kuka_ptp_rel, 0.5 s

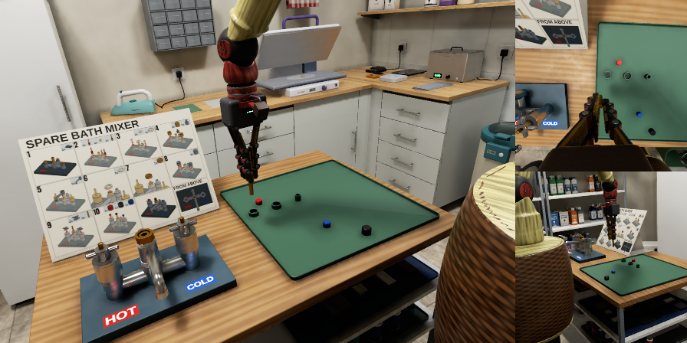R joints -19 23 34 84 0 39 21, 596 192 158, 0 -1 -100, -3 -100 1, 6. Torso joints 371. Base. Camera -20 533 486, 78 -46 -42, -53 -84 -7

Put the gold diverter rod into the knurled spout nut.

PTP_REL {A1 -9.96, A2 1.05, A3 -2.94, A4 -3.30, A5 -0.17, A6 5.40, A7 11.27}
GRIP(0.4)
